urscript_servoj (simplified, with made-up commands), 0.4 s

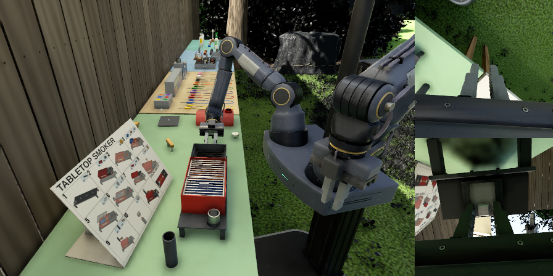R joints 49 46 4 111 53 65 -164, 384 -221 106, 30 92 -26, -95 31 0, 26. L joints 17 -12 -7 114 -21 71 2, 272 387 298, 0 0 -100, -34 94 0, 16. Torso joints 574. Base. Camera 618 729 675, -20 -85 -48, -97 23 -1
right: servoj([0.8481, 0.8113, 0.0695, 1.9417, 0.9270, 1.1376, -2.8584])
right: rq_move(195)
left: servoj([0.3013, -0.2159, -0.1165, 1.9900, -0.3658, 1.2394, 0.0289])
left: rq_move(219)
set_torso([0.574])
set_base([0.000, 0.000, 0.0000])

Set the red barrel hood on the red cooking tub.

right: servoj([0.7912, 0.5574, -0.0247, 1.9796, 0.8535, 1.2077, -2.4361])
right: rq_move(102)
set_base([0.000, 0.000, -0.0005])
